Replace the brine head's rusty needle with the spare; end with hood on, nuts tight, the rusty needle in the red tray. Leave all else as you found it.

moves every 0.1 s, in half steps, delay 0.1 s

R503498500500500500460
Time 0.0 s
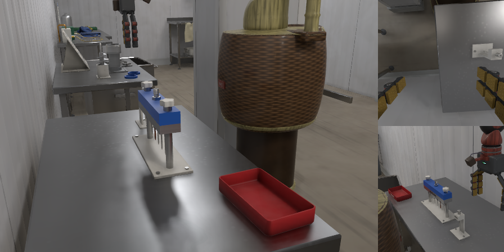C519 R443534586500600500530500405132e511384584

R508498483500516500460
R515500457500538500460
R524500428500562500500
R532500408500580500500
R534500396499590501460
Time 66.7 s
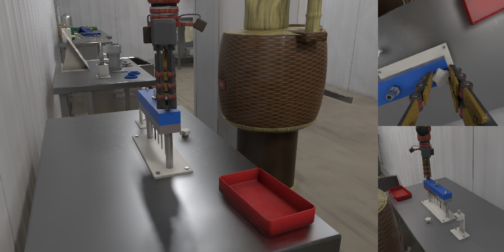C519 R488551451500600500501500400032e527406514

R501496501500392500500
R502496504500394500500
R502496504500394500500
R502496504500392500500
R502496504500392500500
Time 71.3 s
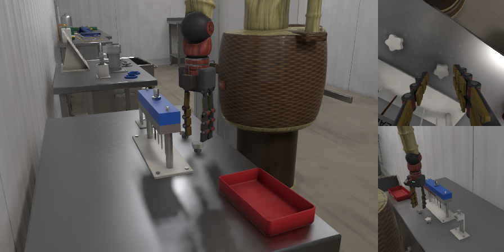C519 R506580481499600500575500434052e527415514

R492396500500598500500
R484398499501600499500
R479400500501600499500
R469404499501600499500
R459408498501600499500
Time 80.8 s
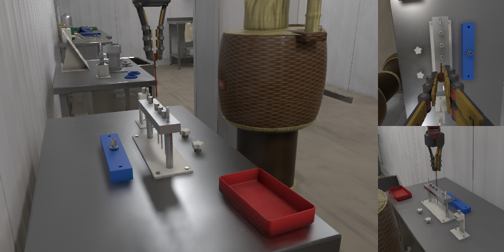C519 R479527482502599490405499469011e531386542

R572518422468502488500e500512482
R571534418465502488500e494522473
R568544421463502488500
R565548427464502489500
R564550431463504491500
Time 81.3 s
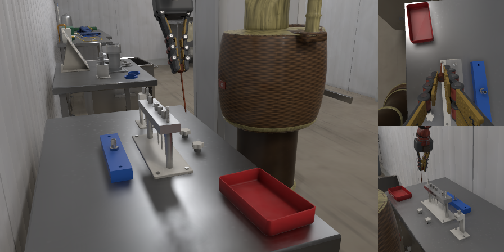C519 R497535461512592462404500471011e533388539

R564552431463504491500
R564556431463504491500
R561558431463502491500
R561560431463502491500
R562560434464504492500
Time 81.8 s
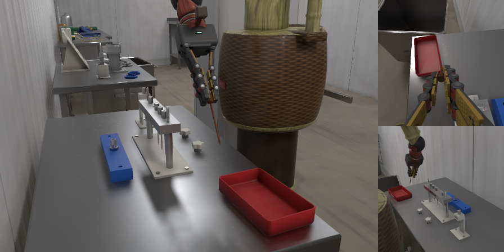C519 R512548444517577438404500473011e535408535

R562562437464504492500
R562562437464504492500
R559564437464504492500
R556562440464504492500
R550554453471504493500e501598439
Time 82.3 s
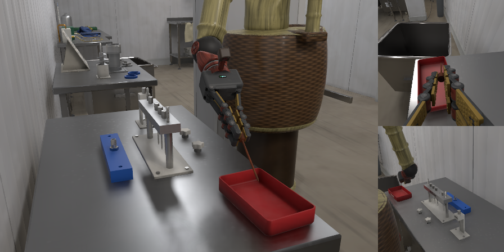C519 R527565426521552417403500476011e538436526

R538540467477502496500
R522520485
R510506501496500499500
hold
hold
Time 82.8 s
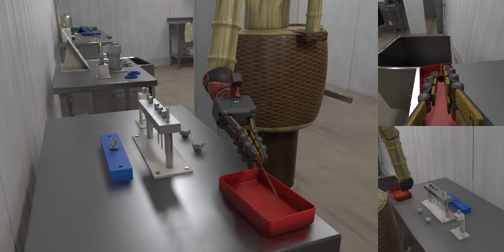C519 R535574418521537410403500477011e539451518

hold
hold
R501500499
hold
hold
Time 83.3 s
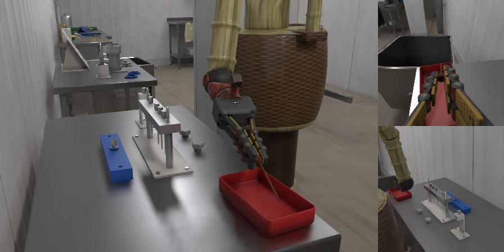C519 R535574417521537410403500477011e539451517

hold
R501510511
R500526518
R501538517
R500540508500502500517
R502532504
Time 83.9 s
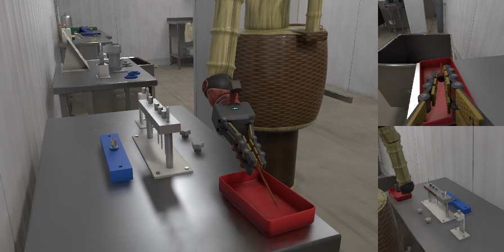C519 R535580420521537410403500477011e537456517

R501520501
R501506501
hold
hold
hold
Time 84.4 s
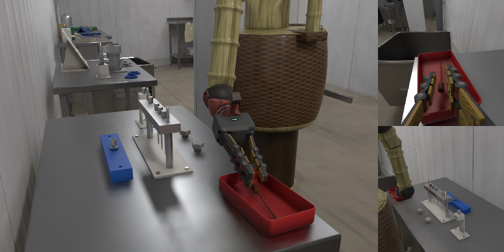C519 R535585420521537410403500478024e537461515

hold
hold
hold
hold
R500494506
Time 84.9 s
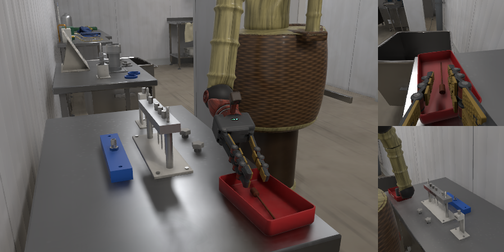C519 R535585420521538410403500478028e537461515

hold
R500494503
hold
hold
R503472503
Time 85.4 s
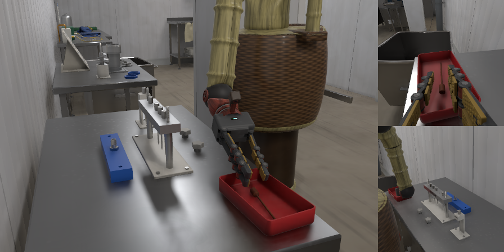C519 R535585420521538410403500478028e537460516

R500446506
R491426519506498503500
R481422539516498503500
R468428557520498505500
R457440575523496504500
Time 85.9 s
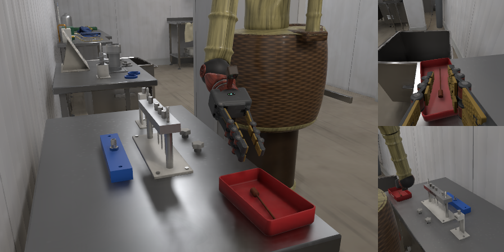C519 R533572424520543412403500477028e538445521

R452454586524496506500
R450460586524498506500
R450468589524498506500
R448468591524498506500
R447472592526496507500
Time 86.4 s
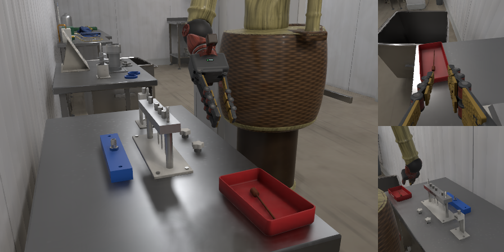C519 R519559447519563424403500476028e534423534

R447474592526496507500
R446476594526498507500
R447478595526498507500
R447480595526498507500
R447482595526498507500
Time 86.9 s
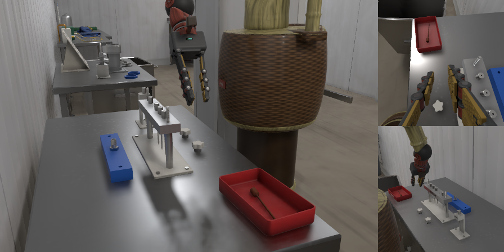C519 R505553471516579440404499473028e530406544

R444484595526498507500
R446486596526498507500
R446488596526498507500
R446488596527498506500
R444488595526496507500
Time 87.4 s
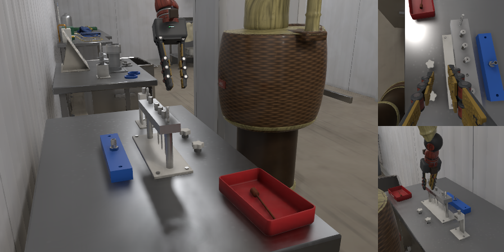C519 R491550493512589457404499472028e525395551

R446492596526496507500
R445494598526498507500
R445496598527498508500
R445498598527498508500
R446504596527498508500
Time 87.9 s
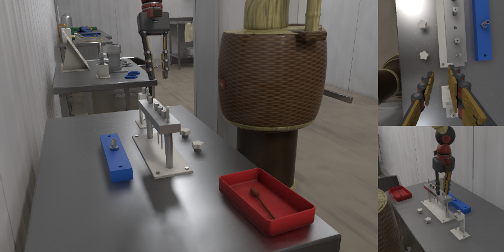C519 R475548521507598480405500470028e518389557

R447510592525498509500
R454516585523498507500
R467522561519500506500
R481524536514500505500
R491514516
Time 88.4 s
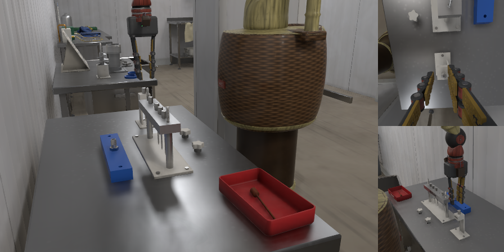C519 R464552540501600497405500469028e511390560

hold
hold
hold
hold
hold
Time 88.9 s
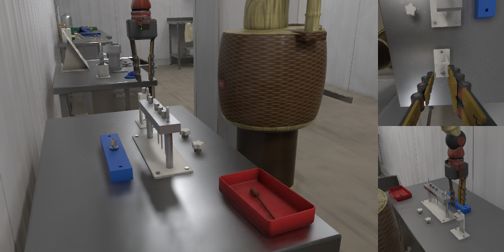C519 R463554541500600500405500468028e510392559

R500498503
hold
R502498504
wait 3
R497520506
R493542507500500500472
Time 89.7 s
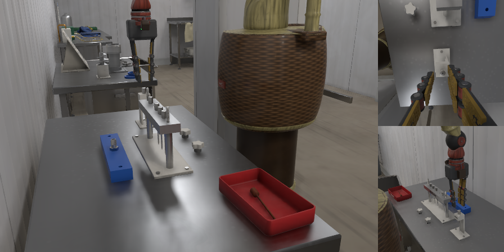C519 R463554541500600500405500468028e509392559

R495550509
R499542504
R501522501
R504504501
R503496503
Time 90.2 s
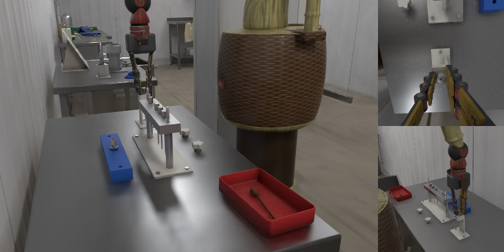C519 R461565542501600500405501468016e502399557

hold
hold
hold
R500474503
R503448503
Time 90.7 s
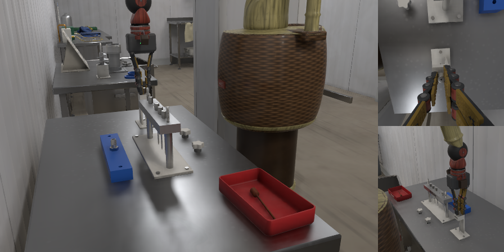C519 R462564542501600500405501468011e502399557

R503424503
R503412503
R500404503
R500404500
R505404488
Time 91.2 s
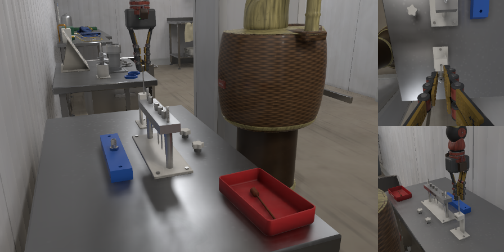C519 R462543542500600500405500468011e514387562

R510406471500500500500
R515416447
R521432422
R525452407
R525468397
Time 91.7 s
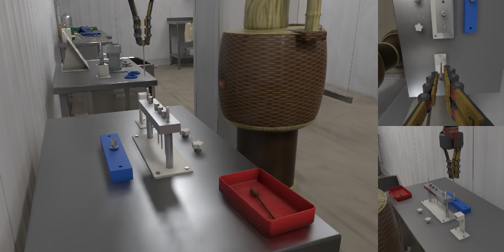C519 R465522529499600500405499468011e530377562

R527482395
R527490395
R528500396
R527510398
R526530405
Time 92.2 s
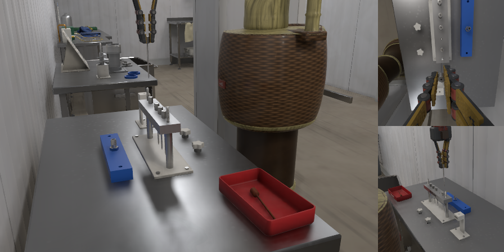C519 R472520500500600501405500468011e532378551

R522546418
R514554451
R506548481
R503528500
hold
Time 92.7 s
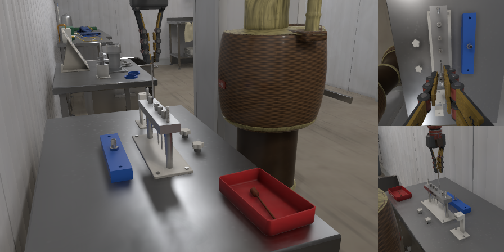C519 R476531486500600501405500468011e528385538

hold
R503498503
hold
hold
R500504503
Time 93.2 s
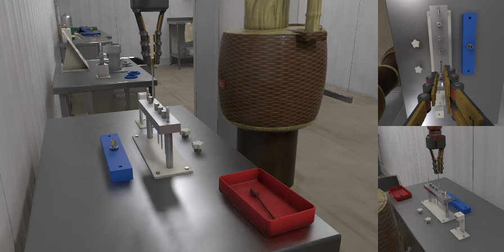C519 R476532486500600500405500468011e527386538

R500512503
R501520501
R501524501
R501534501
R500544503
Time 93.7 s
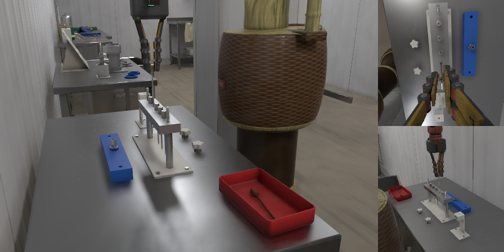C519 R476538486500600500405500468011e525388536

R500556503
R502562504
R503562503
R501556501
R503544503
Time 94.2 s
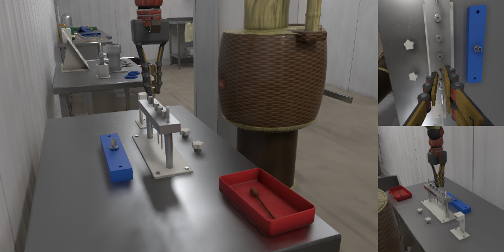C519 R476554486500600500405500468011e519397530

R502532504499500501517
R500518503
R500510503
R501502501
hold
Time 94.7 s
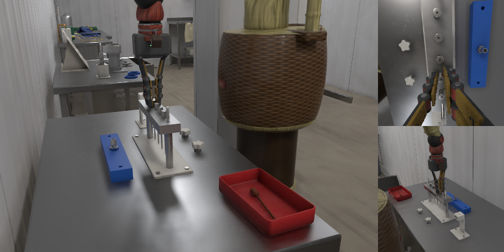C519 R476561486500600500405500468011e516402527

hold
hold
hold
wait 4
R503496503
hold
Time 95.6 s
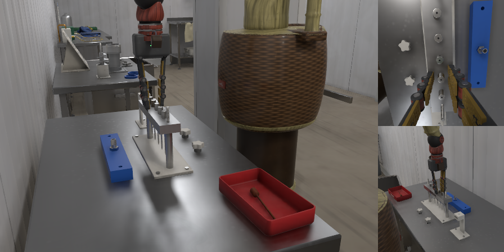C519 R476561485500600500405500468028e516402526

hold
hold
R502474504500500500540
R497452500500500500540
R479442487500500500540
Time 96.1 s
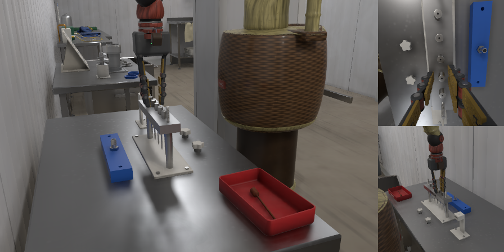C519 R476558485500600500405500468028e516401527

R459452474500498500540
R437474457500498500537
R425500446
R426528447
R434548454
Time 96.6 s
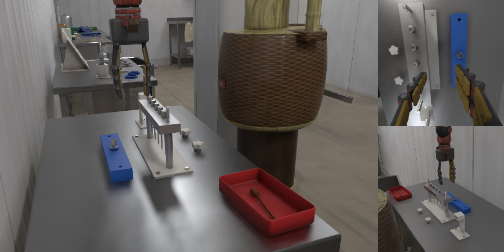C519 R461552475500600500405500468063e513403526

R451568467
R466576478
R481574488
R491562495
R497544500
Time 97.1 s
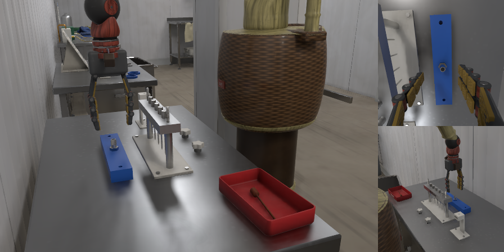C519 R451569467501600501405501468070e502421517

R502526504
Re485514487
R501498501
hold
hold
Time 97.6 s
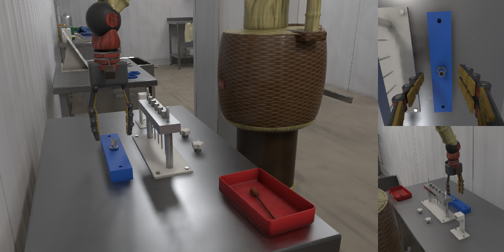C519 R450576467500600500405500468070e500426515

R500514503
R500532503
R500550503
R500556500500500500471
R501550501
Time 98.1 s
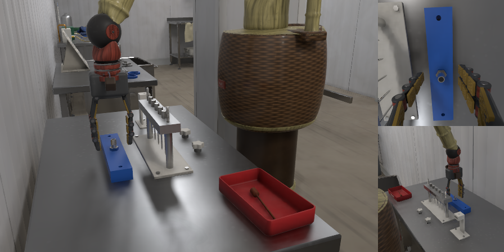C519 R450583467500600500405500468070e498431513

R501536501
R500514503
hold
hold
hold
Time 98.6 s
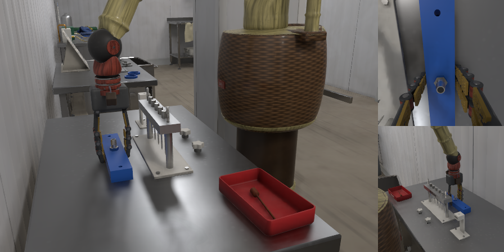C519 R450592467500600500405500468054e496438512

hold
hold
hold
hold
R500496500
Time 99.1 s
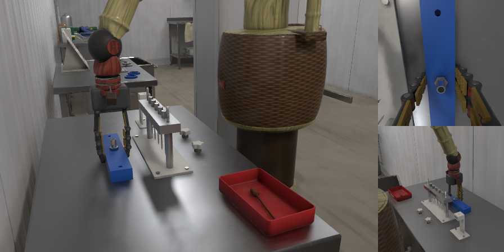C519 R450592467500600500405500468051e496438512

hold
hold
hold
R502470504
R503442503
R504410504
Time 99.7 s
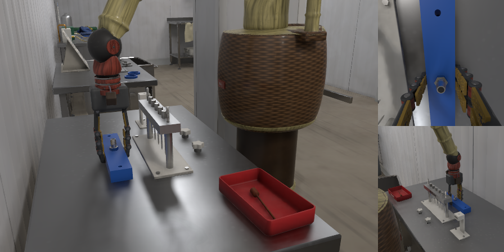C519 R450591467500600500405500468051e497437512

R513394506
R519388509
R526392510
R536400514
R545404516
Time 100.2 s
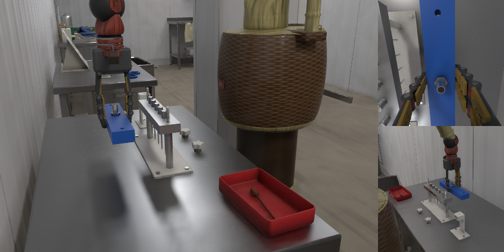C519 R453565468499600500405499468051e504416518

R559412521
R571424526
R582446531
R584470529
R565502523
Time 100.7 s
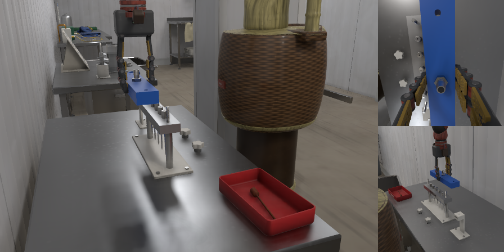C519 R467546473499600499405499468051e519397526

R536522514500500497500
R515520508
R500504503
R500494503
hold
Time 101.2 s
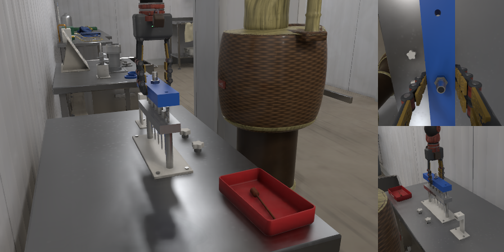C519 R478549476500600500405500468051e522396527

hold
hold
R503498503
R503502503
R503506503
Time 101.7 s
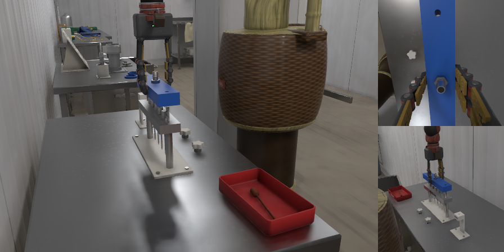C519 R479549477500600500405500468051e522396527

R503510503
R503516503
R501520501
R501522501
R502524504
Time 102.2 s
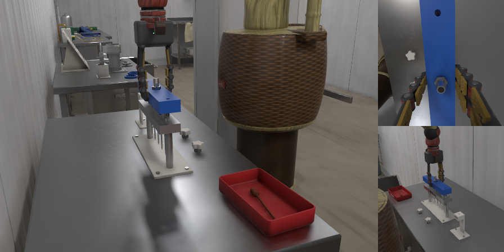C519 R479553477500600500405500468051e520399525

R502520504
R502516504500500500519
R501508501
R501504501
hold
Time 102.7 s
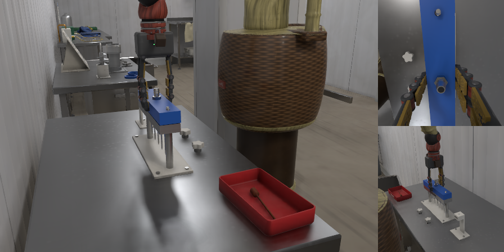C519 R479560477501600500405501468051e518403522

R502498504
hold
hold
hold
hold
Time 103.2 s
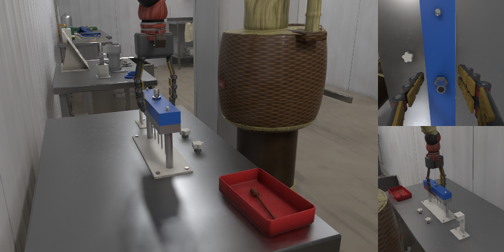C519 R479560477500600500405500468070e518403522

R503472503
R503444503500500500478
R502416504
R505402507
R505392510
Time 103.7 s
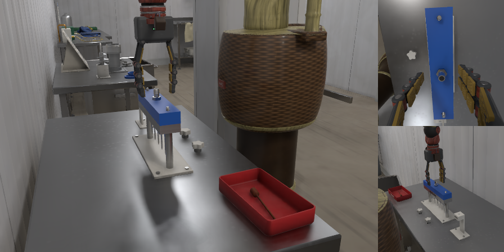C519 R479548477500600500405500468070e522397526

R509392516
R514396529
R524406543500496500500
R533438559500478500500
R541476571503456500500
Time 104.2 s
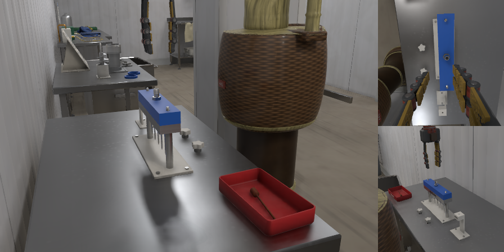C519 R483522484499600499406499465048e534381541

R539522573503428500500
R535552563501406499500
R530574554501396499500
R525582544501394499500
R522588538501394501500
